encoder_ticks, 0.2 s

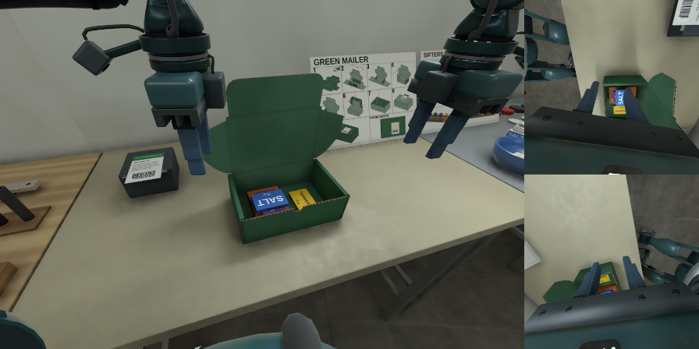R joints 136 38 -121 90 -55 91 -68, 466 -213 202, 0 1 -100, -93 -36 0, 40. L joints 139 39 -108 111 -51 91 -13, 358 144 211, 0 1 -100, 98 19 0, 44. Torso joints 342. Base. Head 9 38. Camera 115 14 382, 77 12 -62, 15 -99 0
3598,2479,666,3073,1424,3081,1269,40,3625,2491,815,3311,1465,3085,1900,44,342,0,0,2048,2146,2485

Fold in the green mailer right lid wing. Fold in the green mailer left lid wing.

3599,2480,666,3075,1424,3081,1269,40,3625,2490,816,3312,1465,3085,1900,44,342,-2,-16,2072,2146,2484
